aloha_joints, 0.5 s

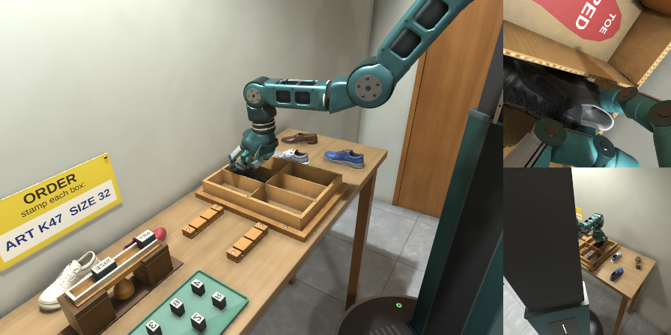R joints 43 25 63 1 -93 8, 445 -352 878, 36 -43 -82, 52 -64 57, 30, tips 0 30 107, 17 10 153, -17 10 153. Torso joints 813. Base. Camera 631 479 1356, -22 -84 -49, -96 28 -6
[0.752, 0.432, 1.105, 0.022, -1.631, 0.136, 0.20, 0.000, 0.030, 0.107, 0.017, 0.010, 0.153, -0.017, 0.010, 0.153, 0.813, 0.000, 0.000, 0.000]

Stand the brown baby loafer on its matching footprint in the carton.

[0.752, 0.432, 1.106, 0.022, -1.631, 0.135, 0.25, 0.000, 0.030, 0.107, 0.022, 0.013, 0.152, -0.022, 0.013, 0.152, 0.813, 0.000, 0.000, 0.000]
